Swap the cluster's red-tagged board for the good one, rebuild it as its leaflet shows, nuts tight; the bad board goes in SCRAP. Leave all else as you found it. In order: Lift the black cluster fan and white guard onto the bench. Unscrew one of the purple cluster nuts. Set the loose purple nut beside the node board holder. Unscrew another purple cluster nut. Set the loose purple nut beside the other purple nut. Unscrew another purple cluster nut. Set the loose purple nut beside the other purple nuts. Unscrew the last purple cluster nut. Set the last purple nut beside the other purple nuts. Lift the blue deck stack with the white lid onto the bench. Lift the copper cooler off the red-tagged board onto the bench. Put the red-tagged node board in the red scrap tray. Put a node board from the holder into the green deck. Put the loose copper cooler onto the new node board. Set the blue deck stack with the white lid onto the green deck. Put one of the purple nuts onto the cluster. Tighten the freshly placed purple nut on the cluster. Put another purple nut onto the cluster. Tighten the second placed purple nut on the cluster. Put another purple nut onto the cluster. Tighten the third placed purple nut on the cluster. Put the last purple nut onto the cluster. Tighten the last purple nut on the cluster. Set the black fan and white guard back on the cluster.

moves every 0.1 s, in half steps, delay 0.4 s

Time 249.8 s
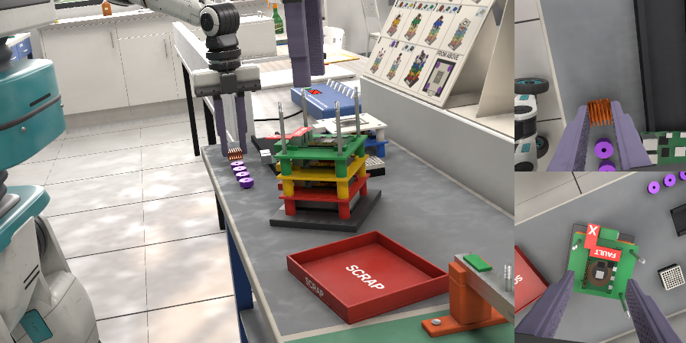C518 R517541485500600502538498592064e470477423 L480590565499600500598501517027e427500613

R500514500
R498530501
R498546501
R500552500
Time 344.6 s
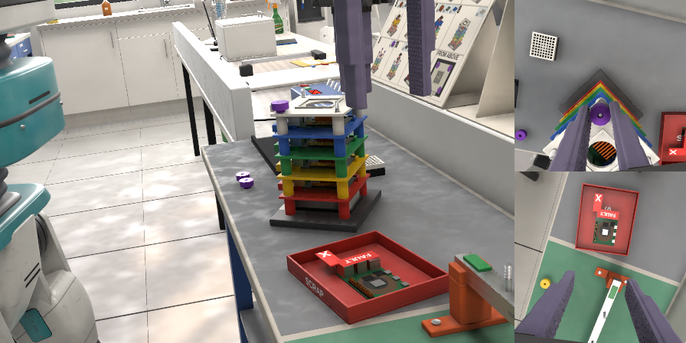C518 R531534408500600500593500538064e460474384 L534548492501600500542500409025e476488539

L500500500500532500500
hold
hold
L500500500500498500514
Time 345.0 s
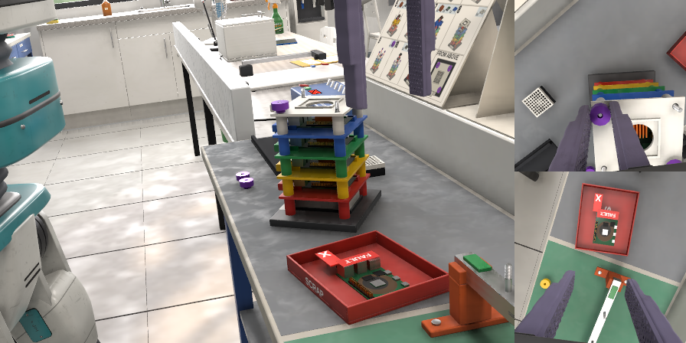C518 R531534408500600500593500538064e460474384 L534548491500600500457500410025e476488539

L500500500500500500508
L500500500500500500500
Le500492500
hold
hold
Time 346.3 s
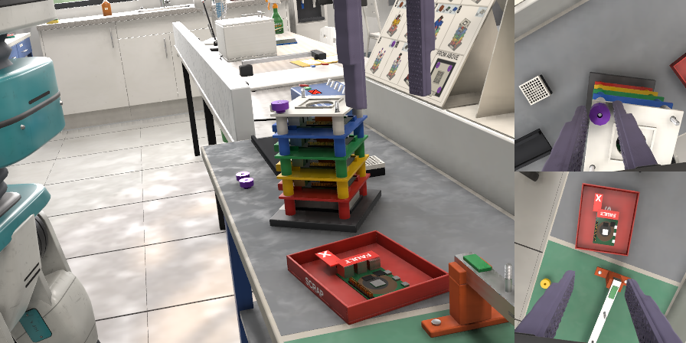C518 R531534408500600500593500538064e460474384 L534548491500600500496500400033e476488539

L500500500500384500500
L500498500500382500500
L498500501500382500500
L498500501500384500500e501498502
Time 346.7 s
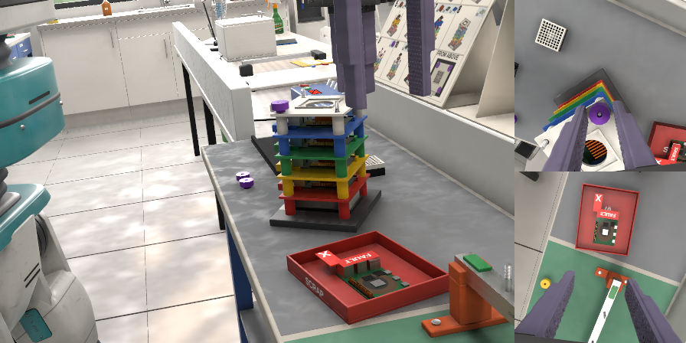C518 R531534408500600500593500538064e460474384 L534548491500600500574500433033e476488539

L500500500500384500500
L500500500500382500500
L500502500500382500500
L500500500500384500500e498496501
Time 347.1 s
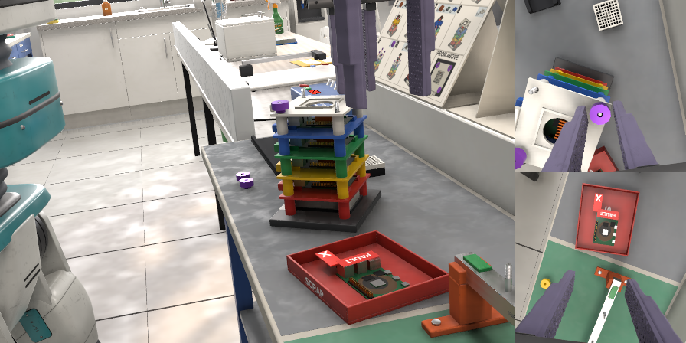C518 R531534408500600500593500538064e460474384 L534548492500600500599500515033e476488539

L500498500500384500500
L500498500498382501500
L500500500498382501500
L500500500500384500500e500498500
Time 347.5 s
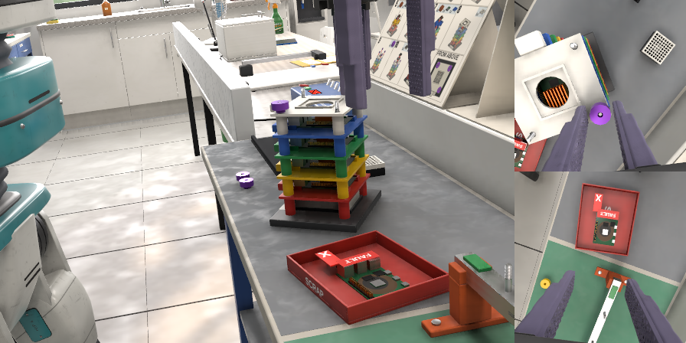C518 R531534408500600500593500538064e460474384 L534548491500600500551500586033e476488539

L500500500500384500500
L500500500500382500500
L500502500500382500500
L500500500500384500500e498500504
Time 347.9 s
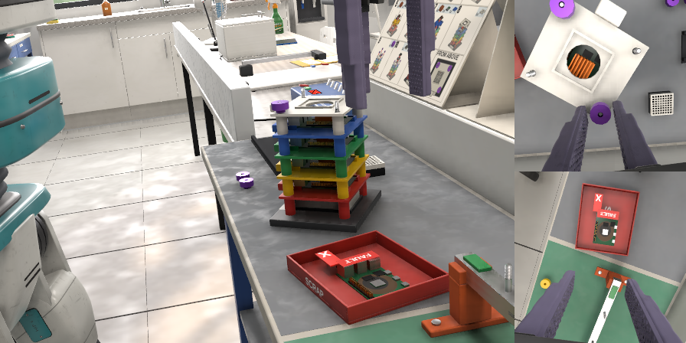C518 R531534408500600500593500538064e460474384 L534548492500600500466500594033e476488539

L499498498500402500500
L500498500500446500500
hold
hold
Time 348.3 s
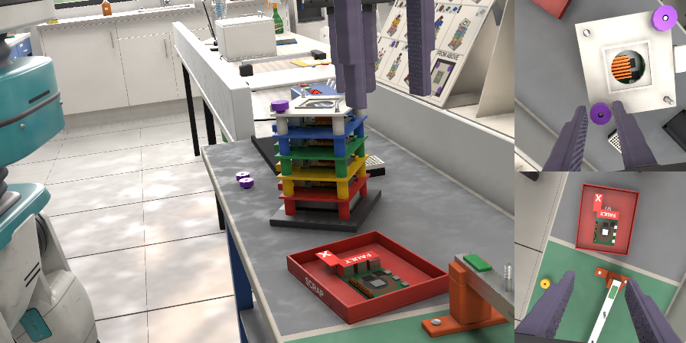C518 R531534408500600500593500538064e460474384 L534548491500600500406500533033e476489539

hold
L500500500500500500488
hold
hold
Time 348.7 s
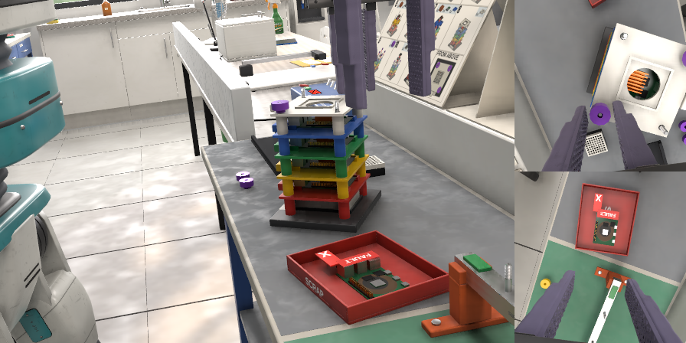C518 R531534408500600500593500538064e460474384 L534548491500600500400500499033e476489539

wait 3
L500500500500518500500
L500500500500564500495
L500500500500602500500e500494500
L500500500500616500500
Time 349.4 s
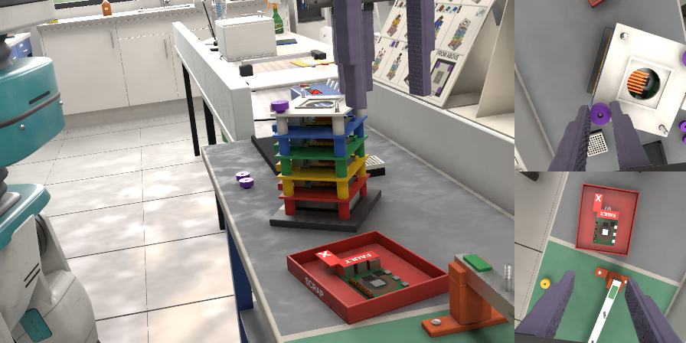C518 R531534408500600500593500538064e460474384 L534548491500600500400500499025e476489539

L500500500500616500500
L500500500500616500500
L500500500500618500500
L500500500500618500500e502492499
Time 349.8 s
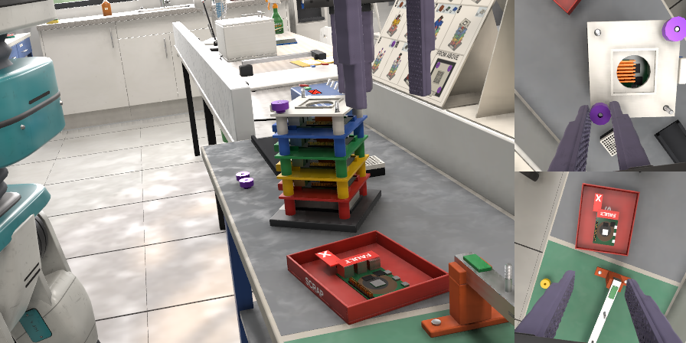C518 R531534408500600500593500538064e460474384 L534548491500600500409500540025e476488539

L500500500500616500500
L502500499500616500500
L502500499500618500500
L502500499500618500500
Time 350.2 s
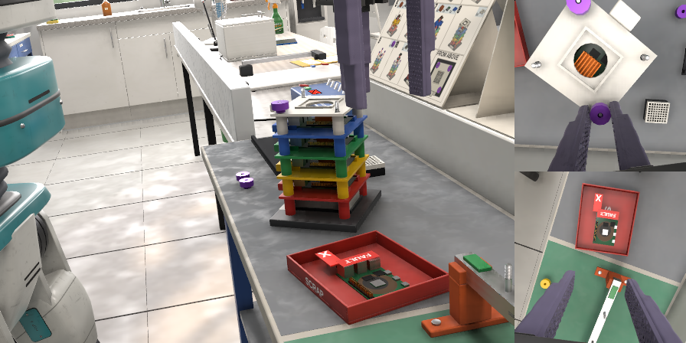C518 R531534408500600500593500538064e460474384 L534548492500600500473500596025e476489539

L502500499500618500500
L502500499500618500500e498494501
L502500499500616500500
L502500499500616500500
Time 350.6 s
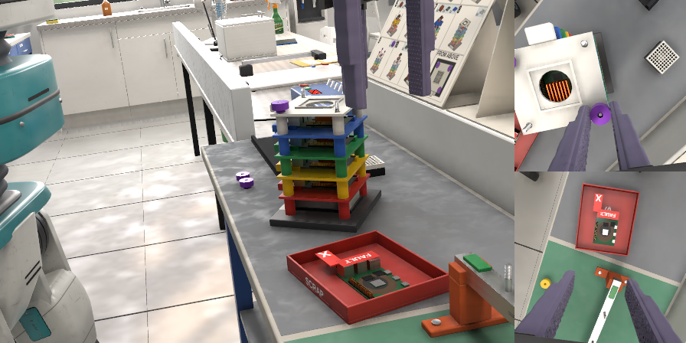C518 R531534408500600500593500538064e460474384 L534548492500600500557500582025e476488539

L500500500500618500500
L499500498498618501500e500496503
L499500498498616501500
L499500498500616500500
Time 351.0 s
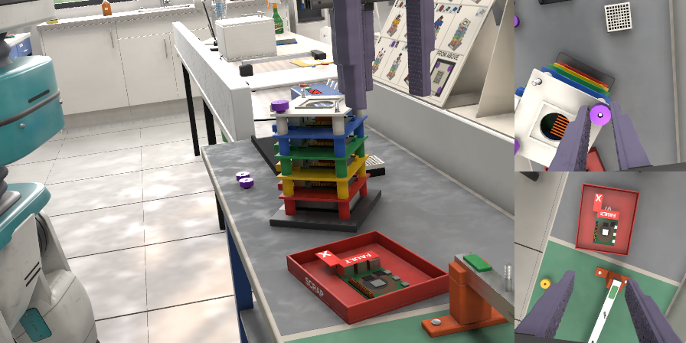C518 R531534408500600500593500538064e460474384 L534548492500600501600500508025e476488539

L499500498500618500500
L499500498500618500500
L500500500500618500500e502496499
L500500500500618500500
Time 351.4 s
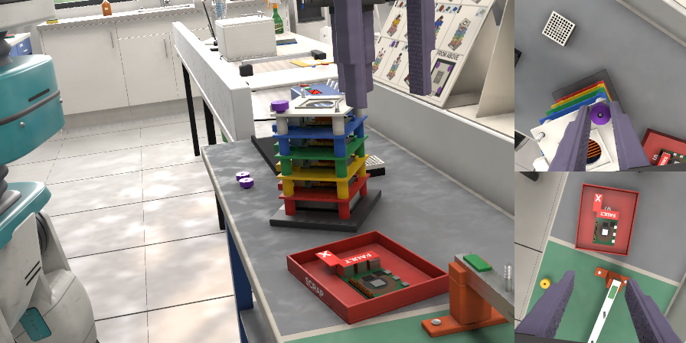C518 R531534408500600500593500538064e460474384 L534548492500600500569500428025e476487539

L500500500500598500500
L500500500500552500500
L500500500500516500500
hold
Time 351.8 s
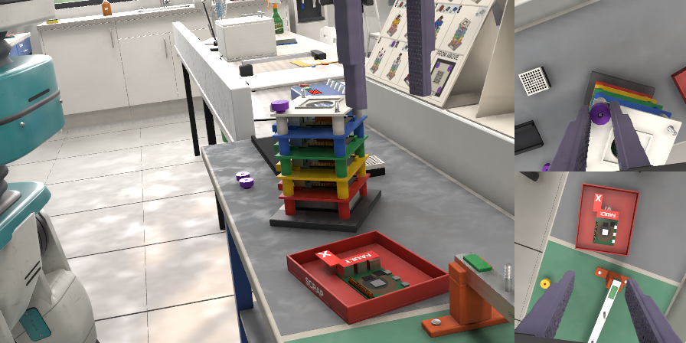C518 R531534408500600500593500538064e460474384 L534548492500600500488500401025e476488539

hold
L500500500500500500515
L500500500500500500508
hold
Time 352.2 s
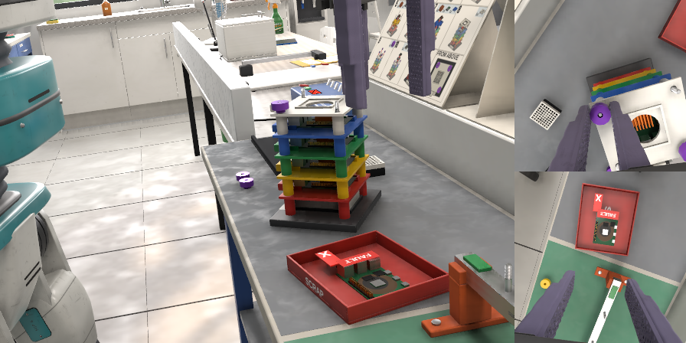C518 R531534408500600500593500538064e460474384 L534548491500600500445500416025e476488539

hold
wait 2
L500500500500482500500
L500500500500436500500e498496501
L500500500500398500500
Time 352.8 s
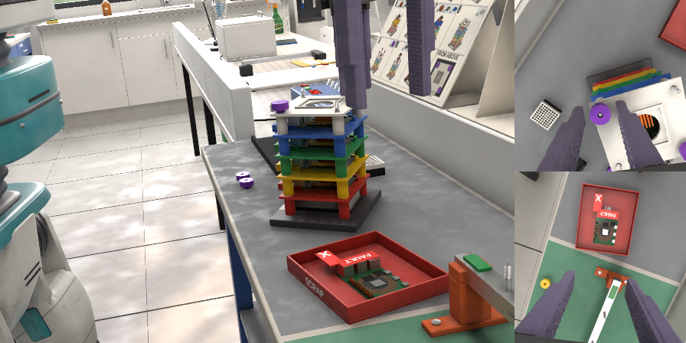C518 R531534408500600500593500538064e460474384 L534548491500600500445500417033e476488539

L500500500500384500500
L499500498500384500500
L500500500500384500500e502496496
L500500500500382500500
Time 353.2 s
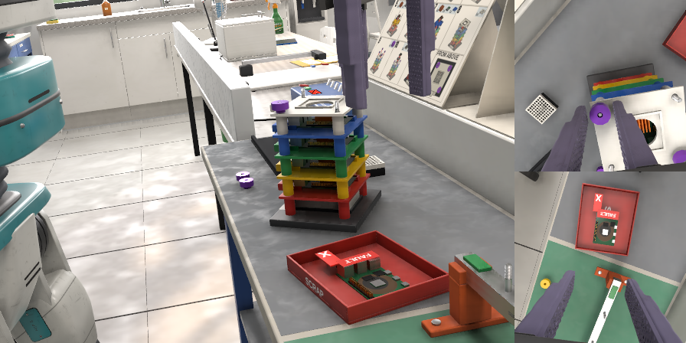C518 R531534408500600500593500538064e460474384 L534548491500600500464500407033e476487539

L500500500500382500500
L498502501500384500500
L500500500500384500500e498496501
L501500502500382500500
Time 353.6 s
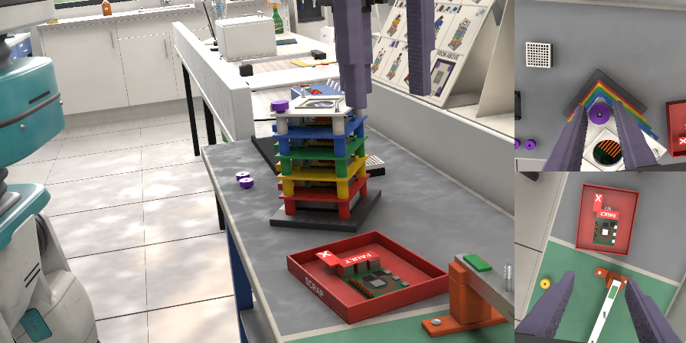C518 R531534408500600500593500538064e460474384 L534548491500600500548500412033e476488539

L500498500500382500500
L500500500500384500500
L500500500500384500500e498498501
L500500500500382500500
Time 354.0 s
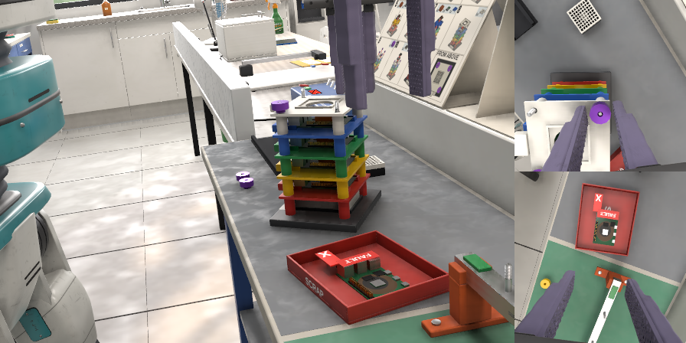C518 R531534408500600500593500538064e460474384 L534548491500600500598500482033e476488539

L500498500498382501500
L499500498498384501500
L500500500500384500500e498498504
L500500500500382500500
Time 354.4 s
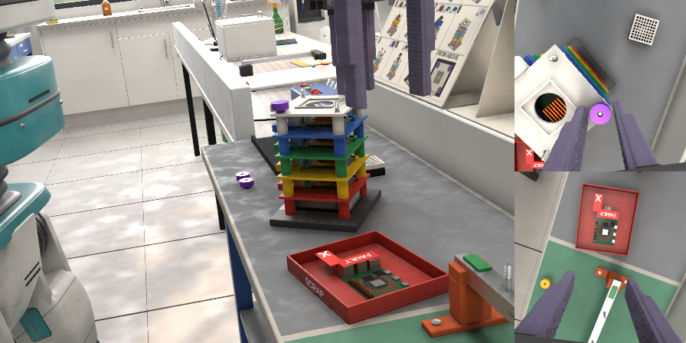C518 R531534408500600500593500538064e460474384 L534548491500600500576500565033e476488539

L501498502500382500500
L500500500500384500500
L498500501500384500500e501500502
L499500498500382500500
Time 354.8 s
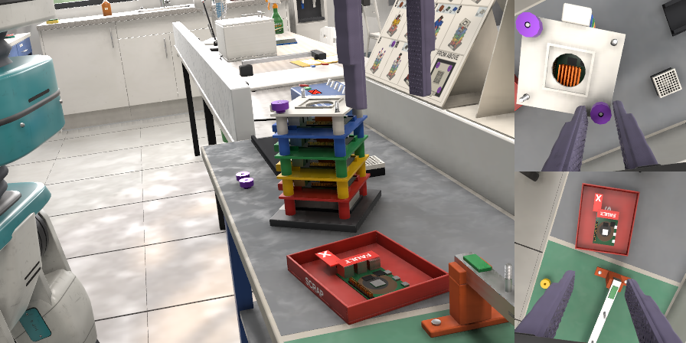C518 R531534408500600500593500538064e460474384 L534548491500600500499500600033e476488539

L500500500500382500500
L500500500500402500500e500498500
L500500500500448500500
L500500500499484498500
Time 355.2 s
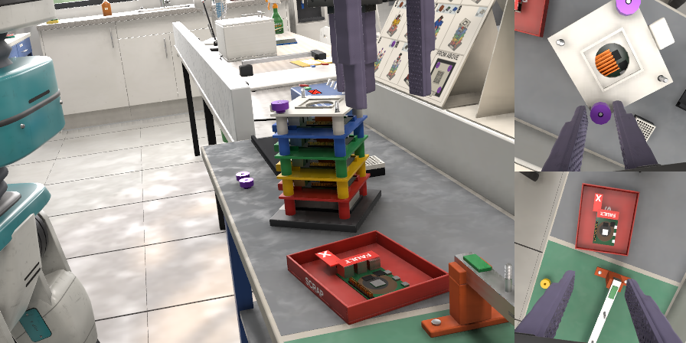C518 R531534408500600500593500538064e460474384 L534548491500600500422500562033e476488539

hold
hold
L500500500500502500487
hold
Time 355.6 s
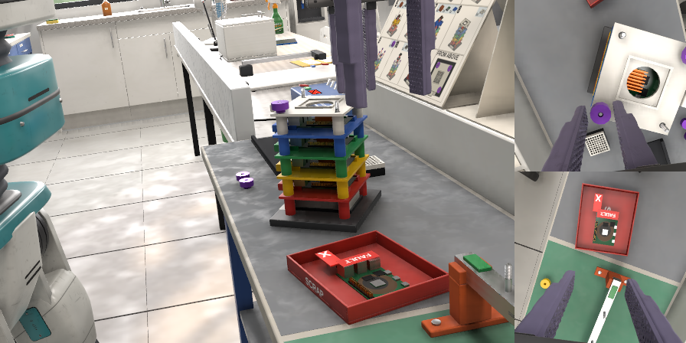C518 R531534408500600500593500538064e460473384 L534548491500600500400500500033e476488539

hold
hold
hold
hold
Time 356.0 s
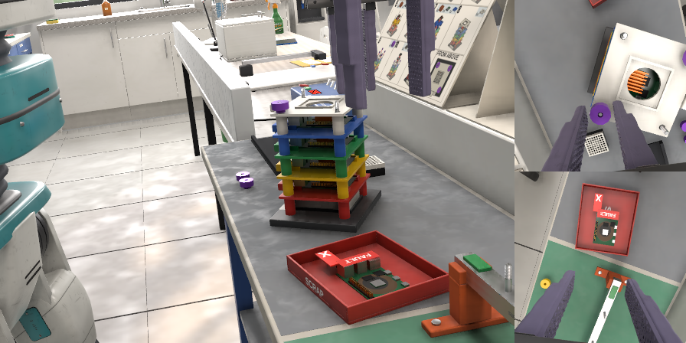C518 R531534408500600500593500538064e460473384 L534548491501600500400501499033e476488539

L500500500500518500500
L500500500501562502500
L500500500501600502500
L500500500500614500500e500496500
L500500500500618500500
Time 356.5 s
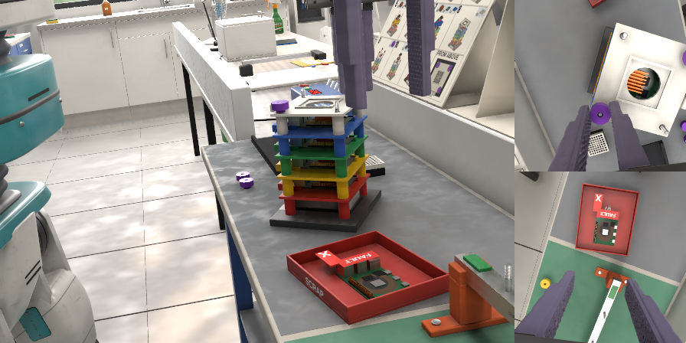C518 R531534408500600500593500538064e460473384 L534548491501600500400501501025e476488539

L500500500500618500500
L500500500500618500500
L500500500500616500500e500496500
L502500499500616500500
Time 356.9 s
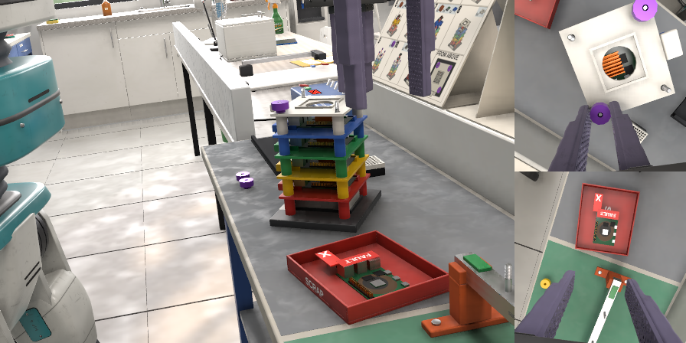C518 R531534408500600500593500538064e460474384 L534548491500600500426500568025e476488539

L502500499500618500500
L500500500500618500500
L500500500500618500500e498494501
L500500500500618500500
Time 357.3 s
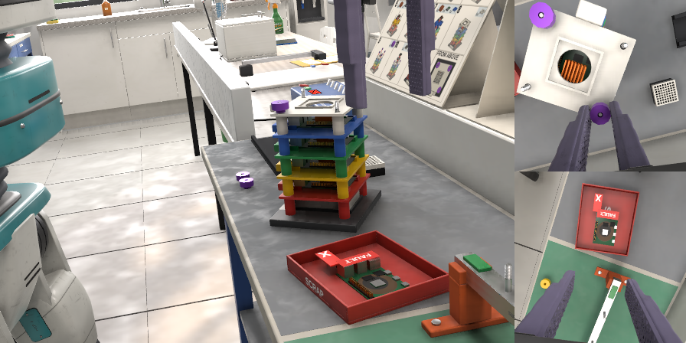C518 R531534408500600500593500538064e460474384 L534548492500600500506500600025e476488539

L500500500500616500500
L500500500500616500500
L500502500500618500500e498496504
L500502500500618500500
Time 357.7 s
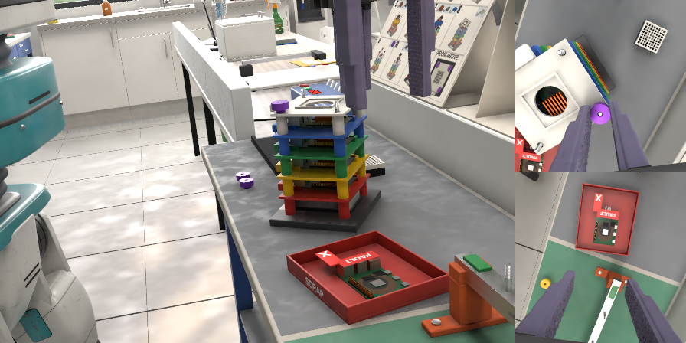C518 R531534408500600500593500538064e460474384 L534548491500600500581500558024e476488539

L500502500500616500500
L500502500500616500500
L500502500500618500500
L500502500500618500500e500496503
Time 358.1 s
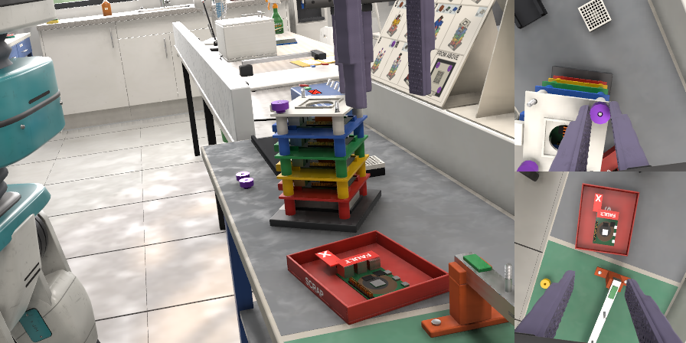C518 R531534408500600500593500538064e460474384 L534548491500600500597500474024e476488539

L500502500500616500500
L502502499500616500500
L502502499500618500500
L502502499500600500500
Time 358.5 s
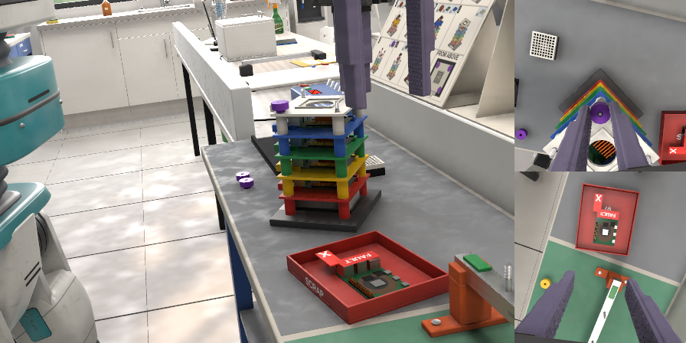C518 R531534408500600500593500538064e460474384 L534548492500600500542500409024e476488539

L502502499500554500500
hold
hold
L502502499500500500515
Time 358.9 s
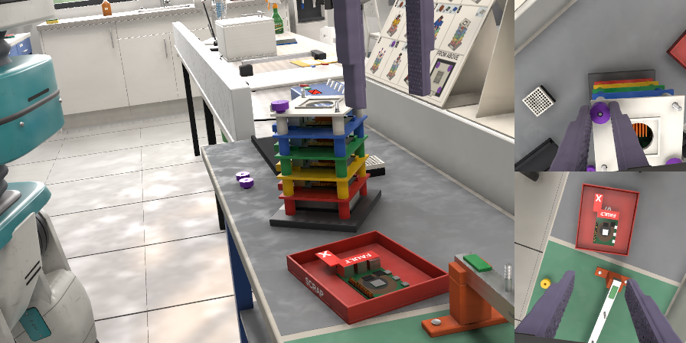C518 R531534408500600500593500538064e460474384 L534548492500600500458500409024e476488539

L502502499500500500510
hold
L500500500
hold
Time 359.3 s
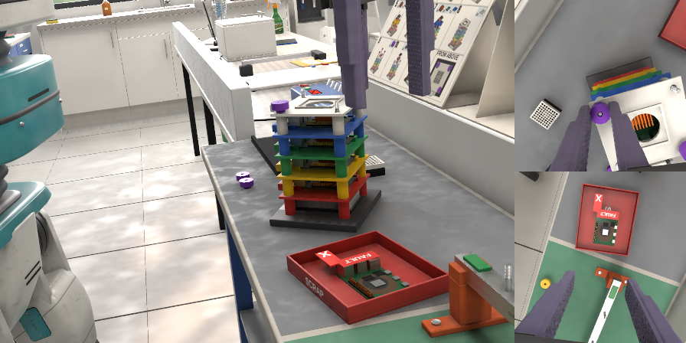C518 R531534408500600500593500538064e460474384 L534548492500600500445500417024e476488539

hold
hold
hold
L500500500500496500500
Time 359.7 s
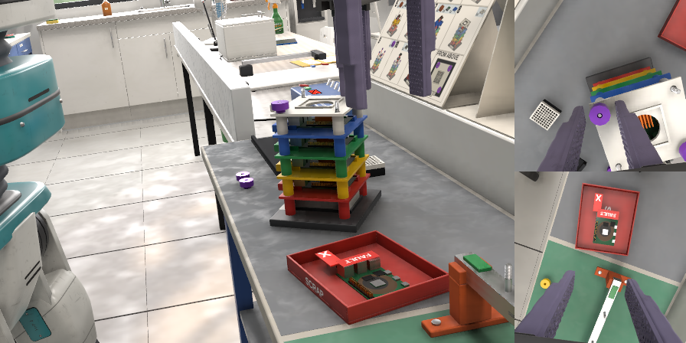C518 R531534408500600500593500538064e460474384 L534548491500600500445500417039e476488539

L500500500500460500500e498494501
L500500500500414500500
L500498500500388500500
L499500498500384500500
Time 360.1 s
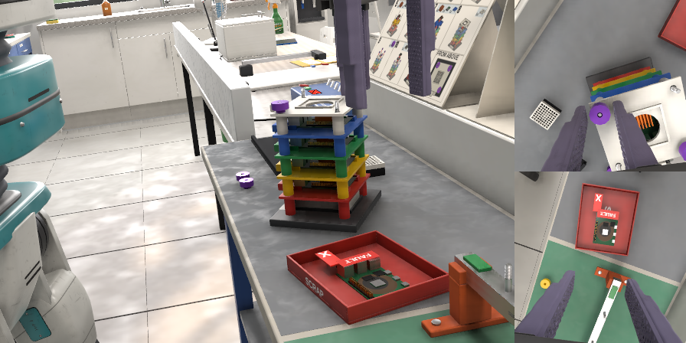C518 R531534408500600500593500538064e460474384 L534548491500600500445500416034e476488539

L500502500500384500500e500500500
L500500500500382500500
L500500500500382500500
L500500500500384500500e498498501
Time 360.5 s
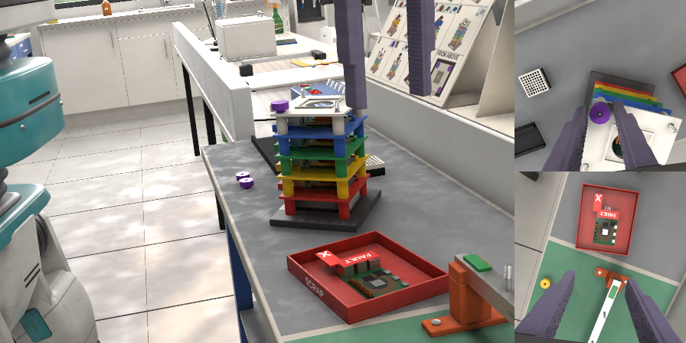C518 R531534408500600500593500538064e460474384 L534548491500600500507500400034e476488539

L500500500500384500500
L500498500500382500500
L500500500500382500500
L500500500500384500500e500496500
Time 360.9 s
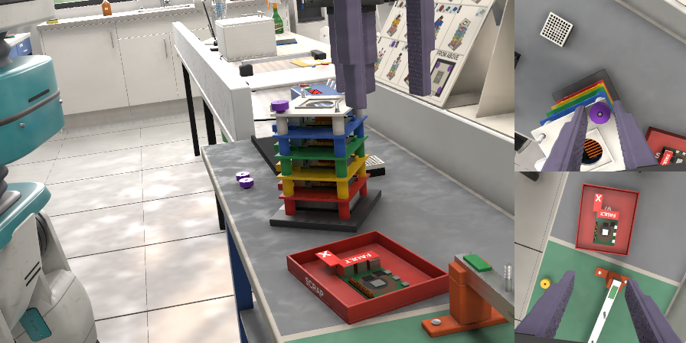C518 R531534408500600500593500538064e460474384 L534548491500600500581500442034e476488539

L500500500500384500500
L500500500500382500500
L498502501500382500500
L500500500500384500500e498496501
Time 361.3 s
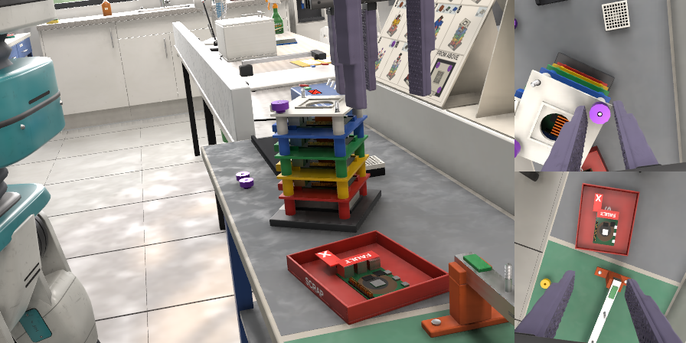C518 R531534408500600500593500538064e460474384 L534548491500600500597500526034e476488539

L500498500500384500500
L500498500498382501500
L500500500498382501500
L500500500500384500500
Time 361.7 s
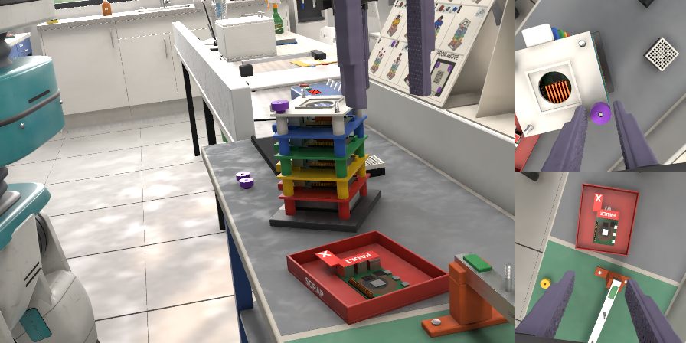C518 R531534408500600500593500538064e460474384 L534548491500600500541500591034e476488539

L500500500500384500500e502498499
L500500500500384500500
L500500500500382500500
L500502500500386500500e498496504
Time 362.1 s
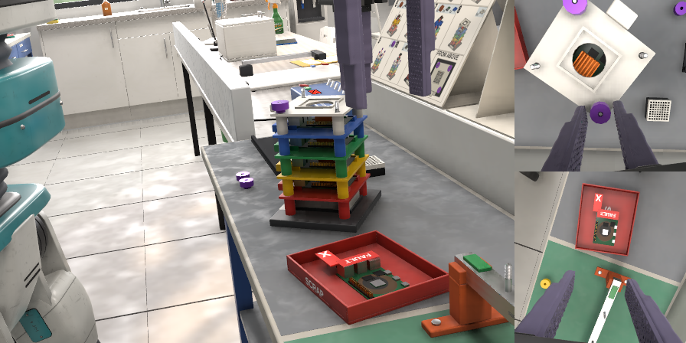C518 R531534408500600500593500538064e460474384 L534548491500600500455500590034e476488539

L500500500500422500500
hold
hold
L500500500500500500500
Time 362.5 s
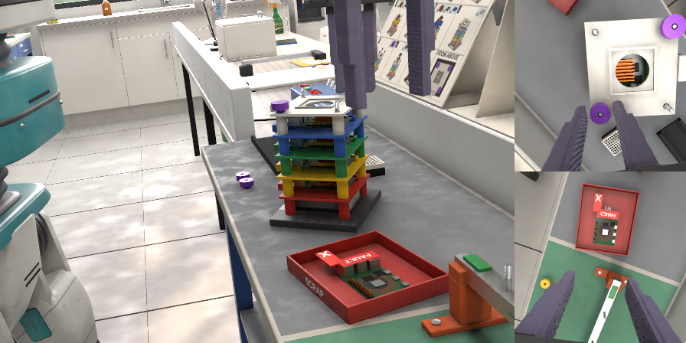C518 R531534408500600500593500538064e460474384 L534548491500600500403500523034e476489539

hold
L500500500500500500495
hold
L500500500500500500495
hold
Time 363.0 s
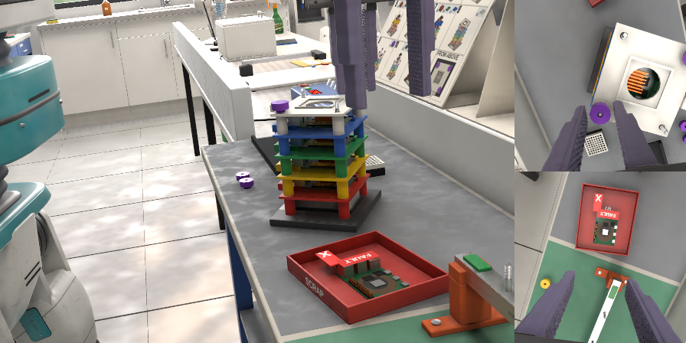C518 R531534408500600500593500538064e460474384 L534548492500600500400500499034e476488539

L500500500500500500495
hold
L500500500500500500495
hold
L500500500500504500495
L500500500500540500500
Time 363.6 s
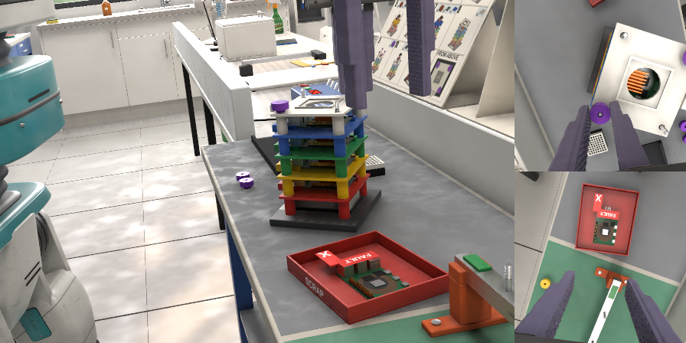C518 R531534408500600500593500538064e460474384 L534548491500600500400500499025e476488539

L500500500500586500504
L500500500500610500500
L500500500500616500500
L500500500500618500500
L500500500500618500500e500494500
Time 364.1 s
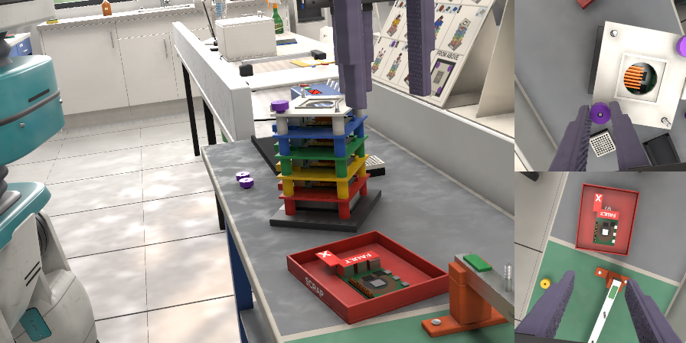C518 R531534408500600500593500538064e460474384 L534548491500600500402500520025e476488539

L500500500500616500500
L500500500500616500500
L500500500500618500500
L500500500500618500500e502496499
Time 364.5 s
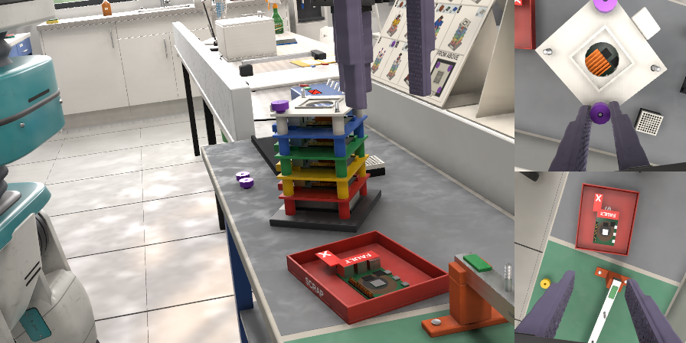C518 R531534408500600500593500538064e460474384 L534548492500600500453500588025e476489539

L500500500500616500500
L500500500500616500500
L500500500500618500500
L500500500500618500500e500496500
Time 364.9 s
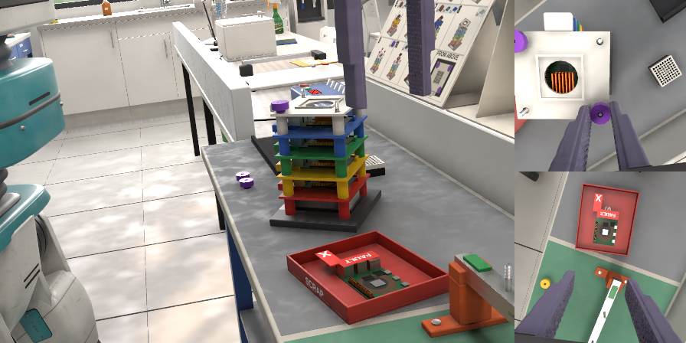C518 R531534408500600500593500538064e460474384 L534548492500600500538500592025e476488539

L500500500500618500500
L500500500500618500500
L500500500500618500500
L500500500500618500500e502494496
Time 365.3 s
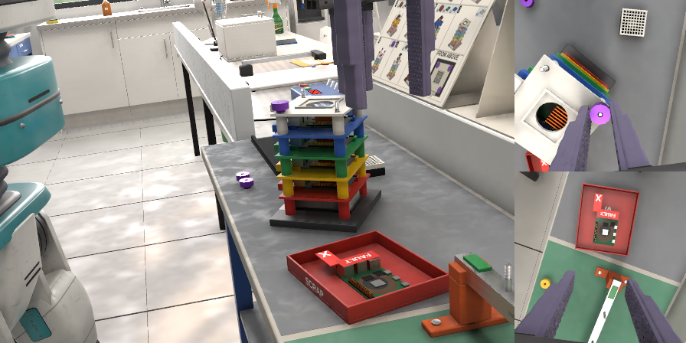C518 R531534408500600500593500538064e460474384 L534548492500600500596500529025e476488539

L500500500500618500500
L500500500500618500500
L499500498500618500500
L500500500500620500504
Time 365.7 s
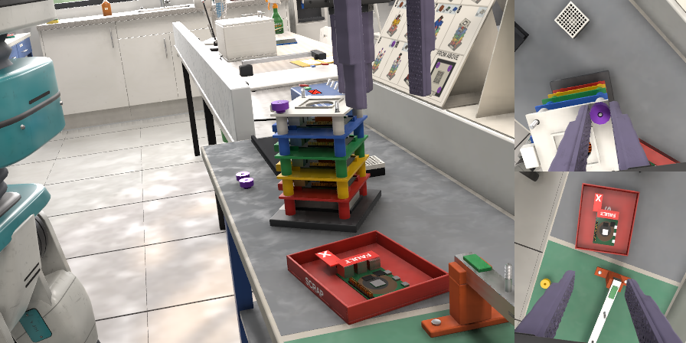C518 R531534408500600500593500538064e460474384 L534548492500600500584500445025e476488539

L500500500500620500500e498494501
L500500500499614498504
L500500500499580498504
L500500500500534500504
